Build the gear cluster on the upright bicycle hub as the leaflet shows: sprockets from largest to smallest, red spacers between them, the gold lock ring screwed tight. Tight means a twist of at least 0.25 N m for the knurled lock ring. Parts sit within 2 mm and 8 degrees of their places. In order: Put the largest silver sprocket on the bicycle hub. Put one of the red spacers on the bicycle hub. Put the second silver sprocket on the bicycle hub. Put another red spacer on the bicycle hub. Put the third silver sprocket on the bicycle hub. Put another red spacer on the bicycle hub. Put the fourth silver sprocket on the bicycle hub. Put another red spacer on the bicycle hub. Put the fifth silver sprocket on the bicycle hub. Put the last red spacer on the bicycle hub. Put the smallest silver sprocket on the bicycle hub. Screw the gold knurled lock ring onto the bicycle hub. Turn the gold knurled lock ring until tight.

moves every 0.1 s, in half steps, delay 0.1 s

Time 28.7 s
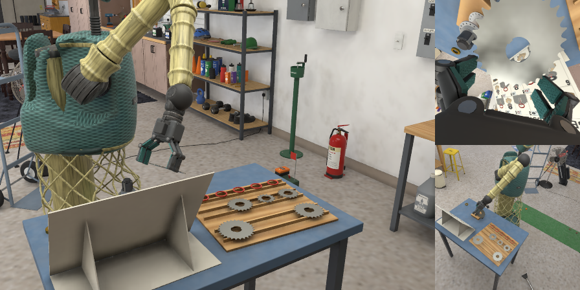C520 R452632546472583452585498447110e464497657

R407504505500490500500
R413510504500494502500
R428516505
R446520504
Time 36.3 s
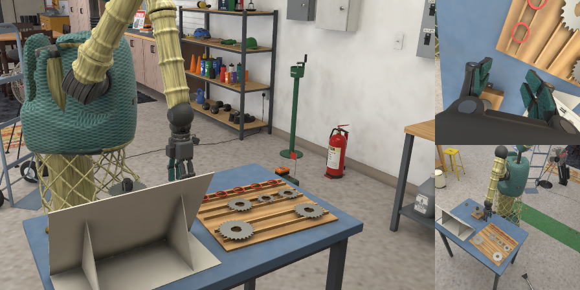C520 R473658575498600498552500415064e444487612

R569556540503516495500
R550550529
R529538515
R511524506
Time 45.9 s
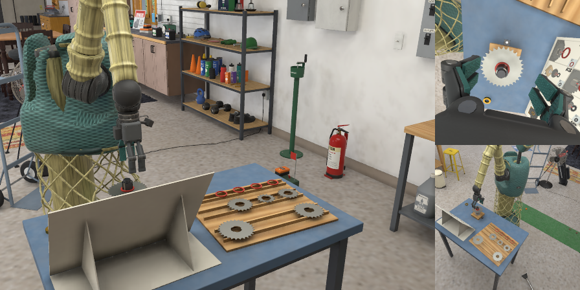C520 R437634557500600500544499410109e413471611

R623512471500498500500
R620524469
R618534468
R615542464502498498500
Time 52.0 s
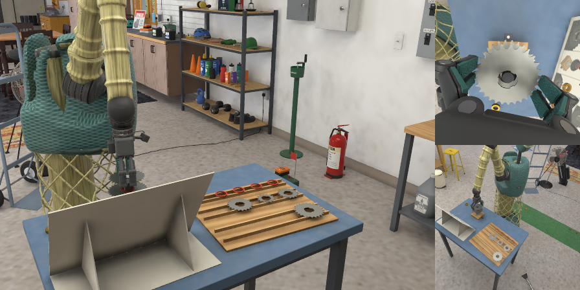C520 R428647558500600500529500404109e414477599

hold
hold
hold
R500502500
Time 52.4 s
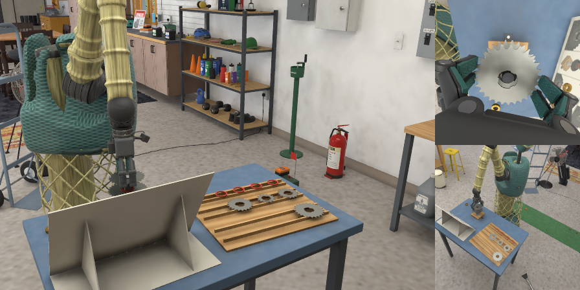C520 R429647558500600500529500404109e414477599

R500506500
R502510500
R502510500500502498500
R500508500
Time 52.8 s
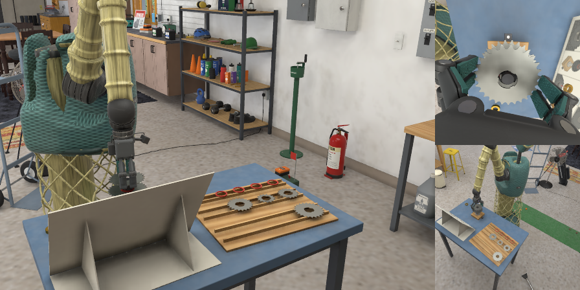C520 R429649558500600500529500404109e415478597

R500506498500500500500
R502506500
R503504504
R499502506
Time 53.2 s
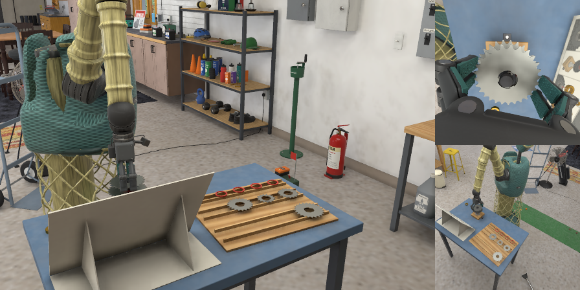C520 R429651557500600500528500404109e415479595

R497502507
R497502505
R496502501
R496502499502500500500
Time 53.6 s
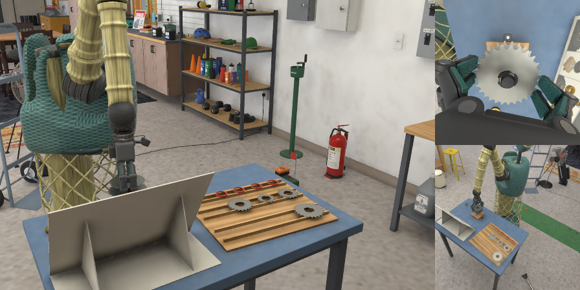C520 R429651558500600499528499404109e415479595

R497502496
R499502496
R504502497
R504502501
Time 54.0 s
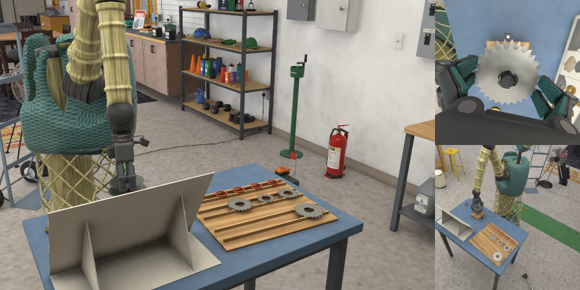C520 R428651557501600500528500404109e414479594

R501504504
R499508504
R498512502
R500498500
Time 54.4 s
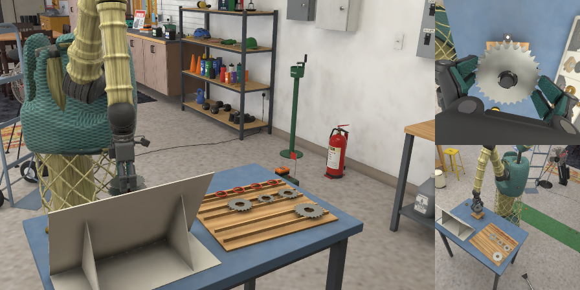C520 R429651557500600500528500404109e415479594

hold
hold
hold
hold
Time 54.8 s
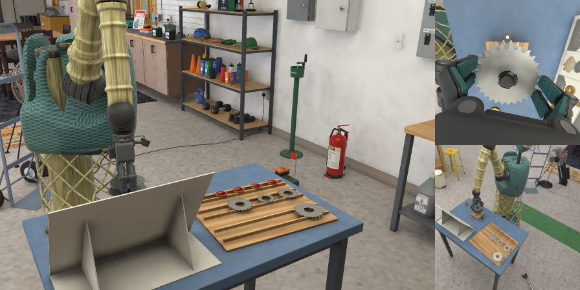C520 R429651557500600500528500404109e415479594

hold
R501500504500502500500
R500500508500504500500
R497500507500500500500
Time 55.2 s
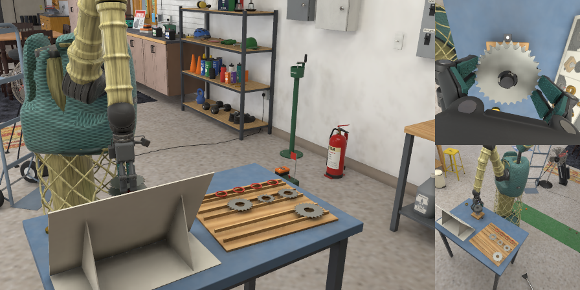C520 R429651558500600500527500404109e415479594

R495500505500494502500
R494500503
R496502501500500500500
R498502498500504500500
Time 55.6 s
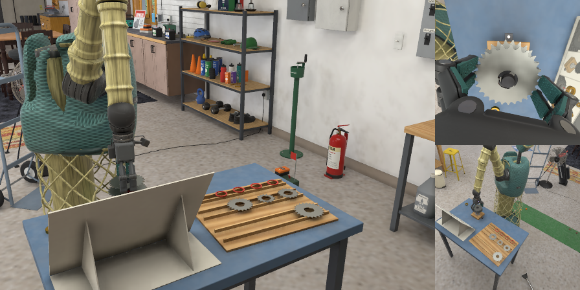C520 R428651558500600500529500404109e416479595

R500502498
R502502500500498500500
R504500501500494500500
R503498504500498500500
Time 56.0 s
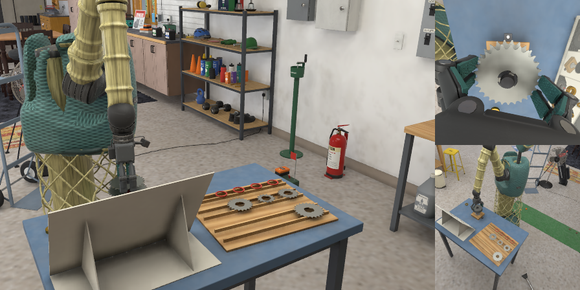C520 R429652557500600500529500404109e416480594

R501498504500506500500
R499498504
R496498503500496500500
hold
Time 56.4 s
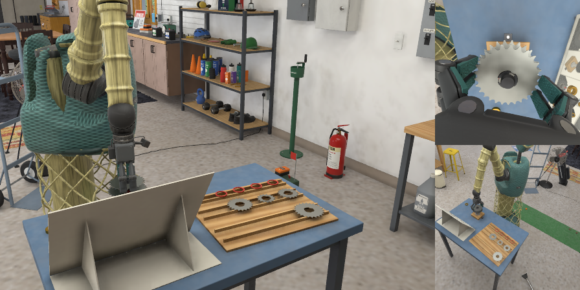C520 R429651558500600500528500404109e416480594

R496498501500500500500
R498498500500504500500
R500498500
R502498500500500500500
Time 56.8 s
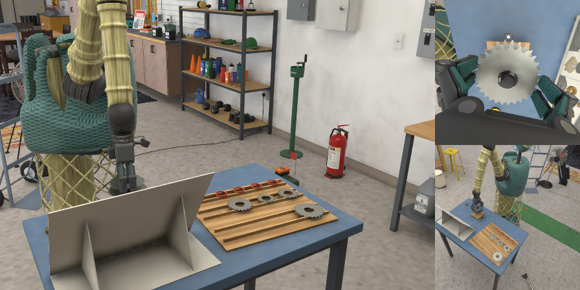C520 R429651558500600500528500404109e415480594

R502498502500494500500
R500500502500496500500
R498502502500502500500
R498506502
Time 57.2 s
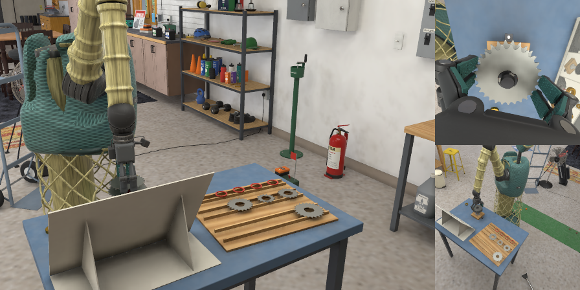C520 R429652558500600501530501405109e416480594

R500508502500502500500
R500508502
R500506502
R498506502
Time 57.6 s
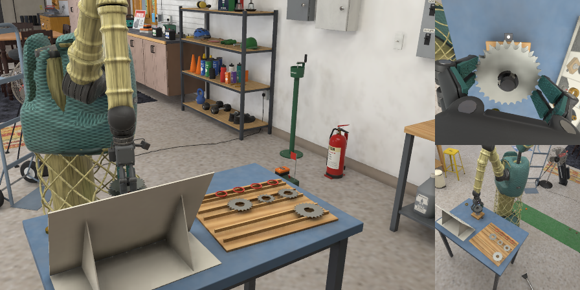C520 R429654558500600501528501404109e416481592

R498508502
R500508502
R500508502
R500508502
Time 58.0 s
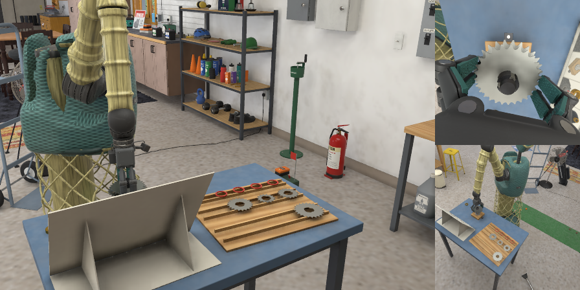C520 R429656558500600501529501404109e417482590

R500508502
hold
R498504502500500500500
hold
hold
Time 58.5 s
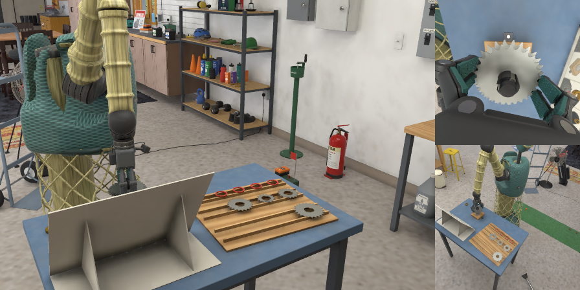C520 R429656558500600500529500404109e418483589

R500498500
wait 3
R500500502500500500510
R500502502
R498502502
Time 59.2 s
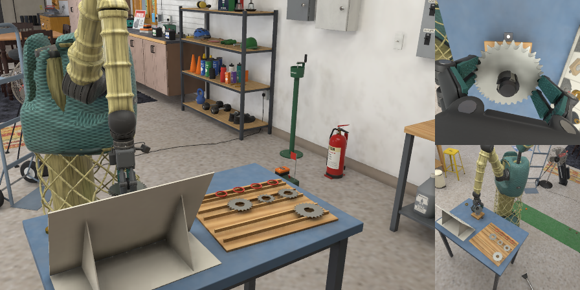C520 R429657558500600500529500404111e418483589

hold
R500496500
R500478500
R502458502
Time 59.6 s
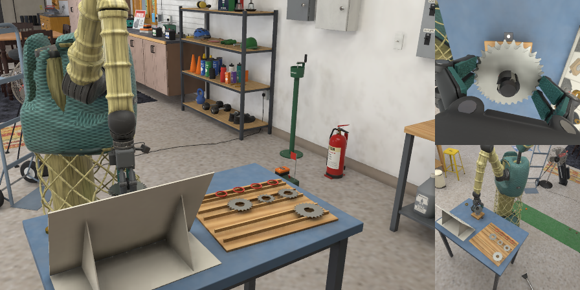C520 R428656558500600500529500404112e417483589

R512438510
R530430517
R564454529500496500500
R597484541500494500500
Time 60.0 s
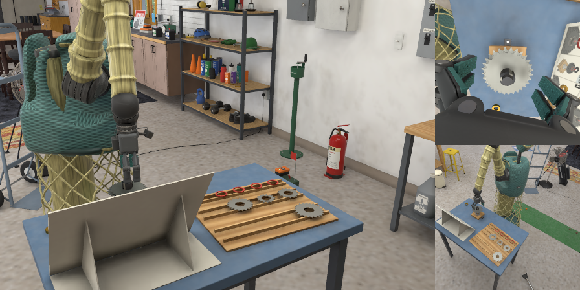C520 R433643560500600500529500404112e416476603

R608510545500494500500
R610520547500492500460e567522530
R607526549502492500460
R605530550502492498460
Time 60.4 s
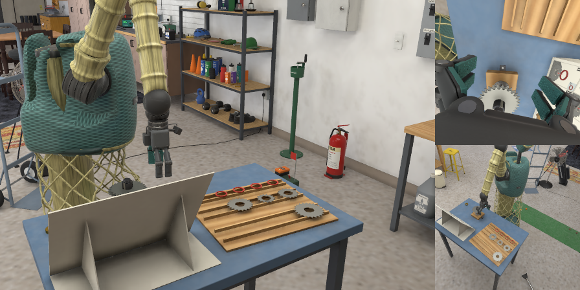C520 R457645570499600500534500406107e431478615

R606538547502490498460
R606542545500490498484
R604544546500492498500
R600548544502494498500
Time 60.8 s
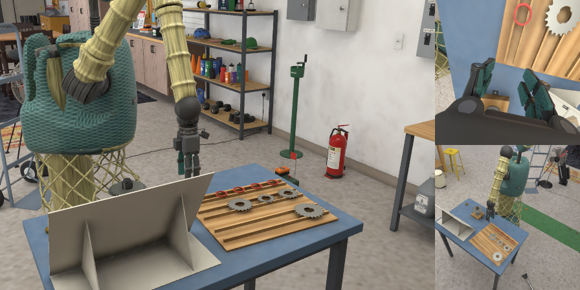C520 R480653580499600499540500408058e447486622

R593552542502494498500
R584554537502494498500
R567550530e545544500
R545542522e533536494
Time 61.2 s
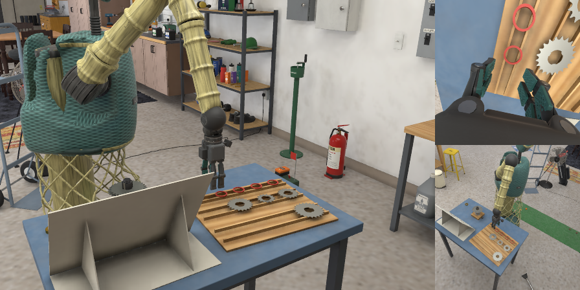C520 R500665589499600500544501410058e462498628

R525530512e521524492
R511520504500500498500e512514490
R504512501
R502506500
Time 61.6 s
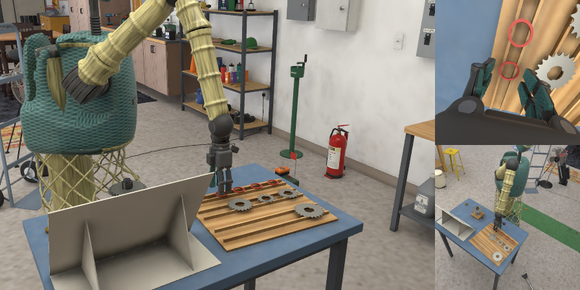C520 R504671591499600500544500410058e468504628

R500502500
hold
hold
R502506500
R504512499
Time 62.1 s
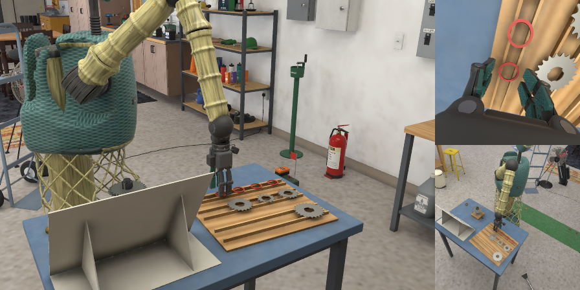C520 R505671591500600500544500410058e469504627

R504514499
R502510500
R500506502
R500504502
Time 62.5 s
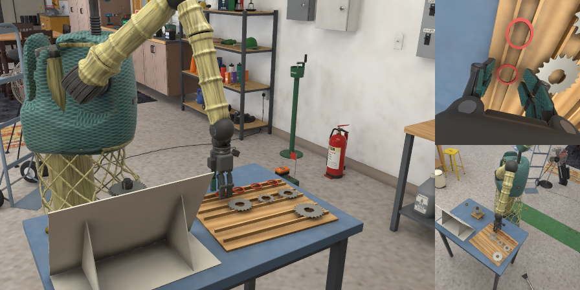C520 R505674591500600500544500410058e470506626

hold
R500502500
hold
R498500500500500500472
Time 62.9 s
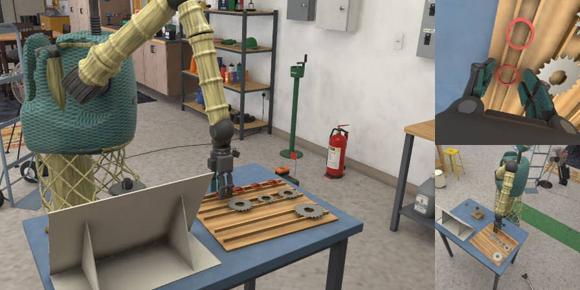C520 R505675591500600500544500410058e470507625

hold
hold
hold
hold
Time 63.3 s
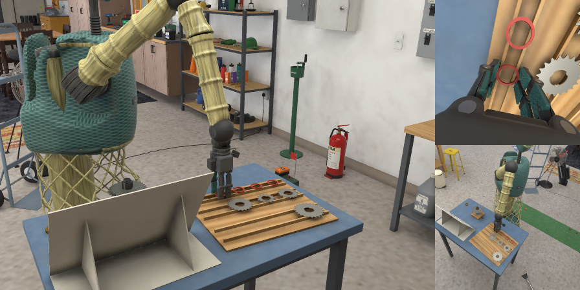C520 R505675591500600500544500410040e470507625

hold
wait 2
R496478499
R487454496
R463438487
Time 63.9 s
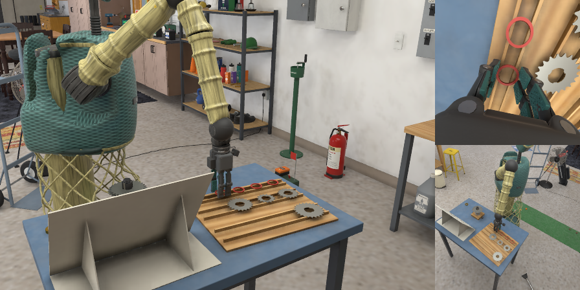C520 R505672590500600500544500410040e469506626

R438432475
R418432464
R404436457
R396442456
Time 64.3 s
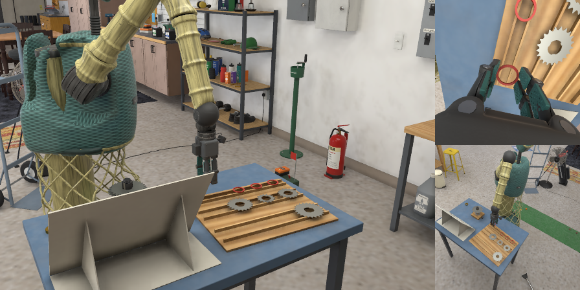C520 R490657584501600500544500410040e457493625

R392448455
R390454453e415454471
R390458453e416458473
R385462452
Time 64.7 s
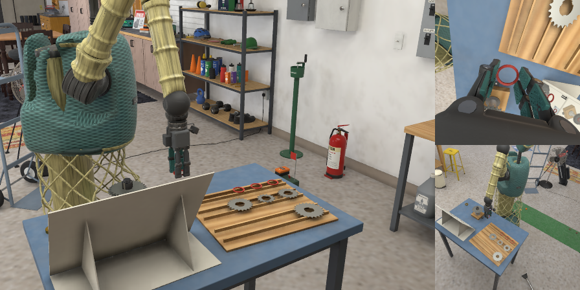C520 R466646574501600500544500410040e437481618

R385466452
R388476454
R392484453
R407498460
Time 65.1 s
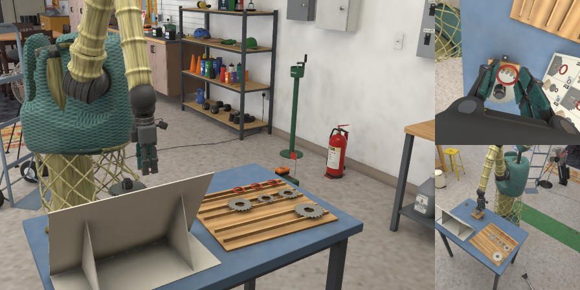C520 R442639564501600501544500410040e419474611

R429510470
R458518481
R482518491
R495512497
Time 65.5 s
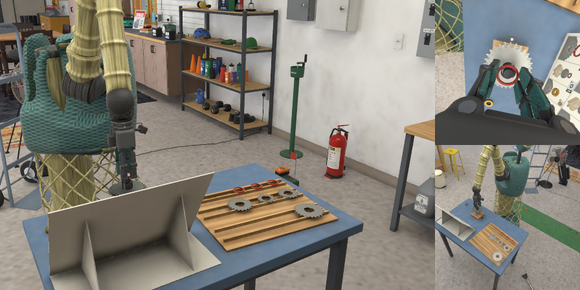C520 R429642558501600501544500410040e410473603

R498506500
hold
hold
R500500500
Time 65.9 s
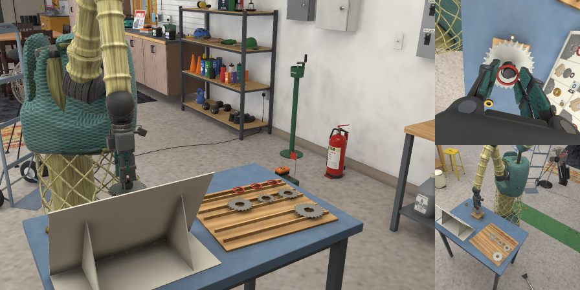C520 R428643558500600500544500410040e411474602

hold
R500500500
R502504500
R502508498
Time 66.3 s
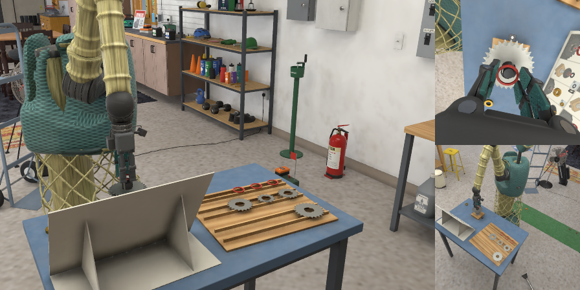C520 R428643558500600500544500410040e411474602

R502508498
R500508500
R500508500
R502508500
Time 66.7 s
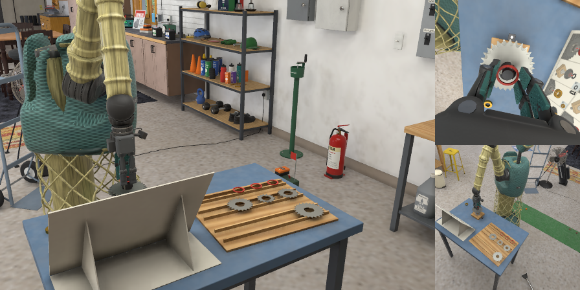C520 R428645557500600500544500410040e412476600

R502508502
R503506504
R499502506
hold
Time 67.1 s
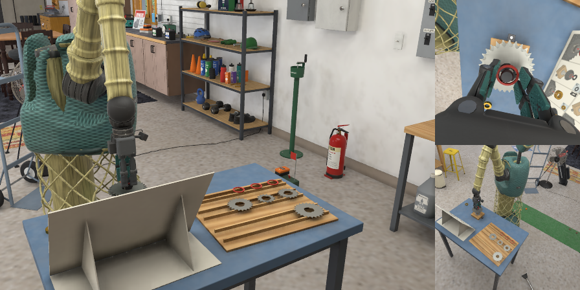C520 R429647557500600500544500410040e413477598

R496502503
R494502501
R496500499
R497500496
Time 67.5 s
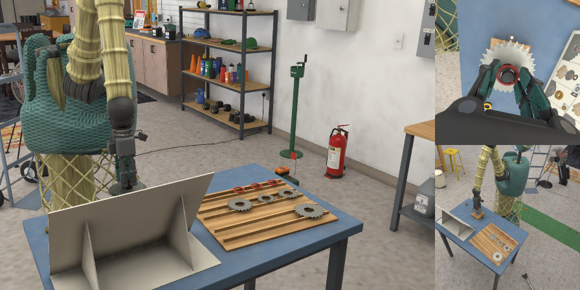C520 R429647558500600500544500410040e412477598

hold
R502500498
R500502498
R498504500
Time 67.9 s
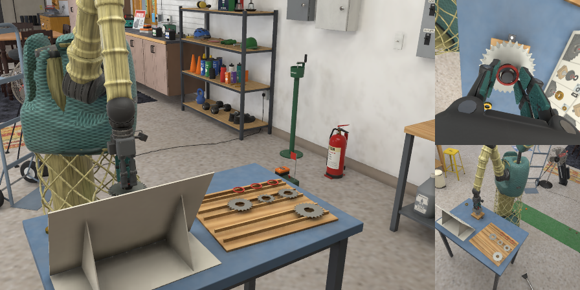C520 R429647557500600501544500410040e412477597

R498506500
R498508500
R498510500
R498510500
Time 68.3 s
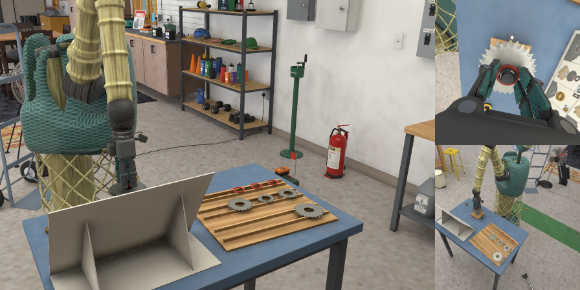C520 R429649557500600500544500410040e413478596

R498508500
R498508500
R498508500
R498508500
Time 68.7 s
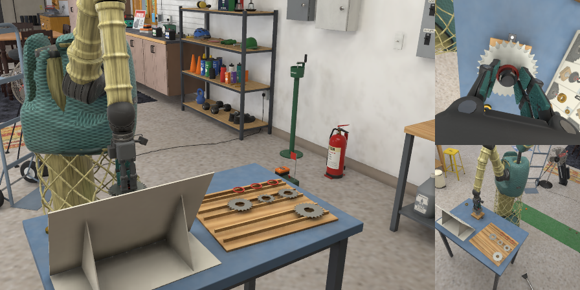C520 R429651557500600500544500410040e414479594

hold
hold
R500500500
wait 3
R500500500500500500515
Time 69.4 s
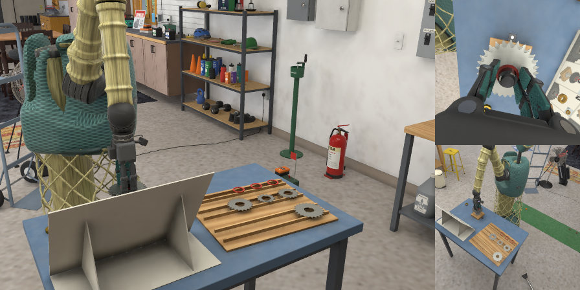C520 R429651557500600500544500410040e414479594

R498502500
hold
hold
hold
hold
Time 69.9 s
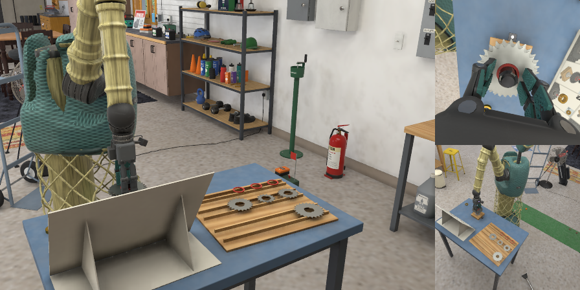C520 R428651557500600500544500410055e414479593

R500490500
R500470500
R504448501500500500540
R515424503500500500540
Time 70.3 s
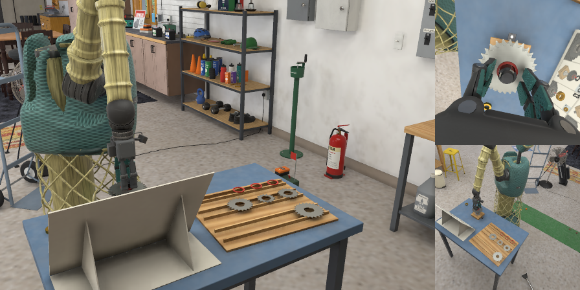C520 R428647557500600500544500410055e413478596

R538418505500502500540
R576432504500502500539
R607454505500502500500e546498559
R623476504500504500500e560512540
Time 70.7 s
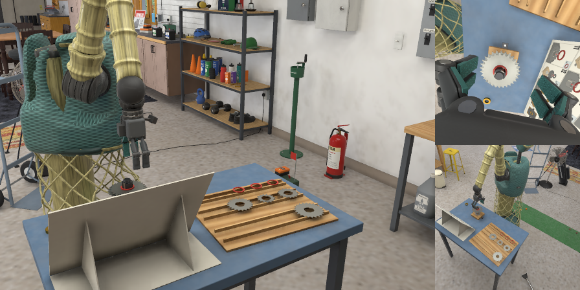C520 R440631558500600500543500410112e414471614

R623492504500504500500e570522526
R625502505502504500500e574530517
R625510505502504498500e573536511
R627518503500506498500e573540509
